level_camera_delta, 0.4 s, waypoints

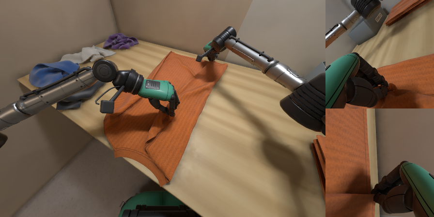R 284 314 612, 51 81 28, -34 -11 93, 0, tips 14 45 123, 22 52 126, 5 45 124, -13 47 121, -27 49 109. L 26 300 224, 35 94 0, -94 34 3, 0, tips 15 -40 124, 22 -52 126, 2 -49 126, -12 -47 122, -27 -49 109. Base. Head 0 34. Camera 346, 0 78 62, 100 0 0

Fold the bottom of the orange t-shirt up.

R502498499t507538475i495473486m500491495r500500500l500500500 L503493498500500502500t507459475i496527486m503513493r500500500l500499500 B500500500
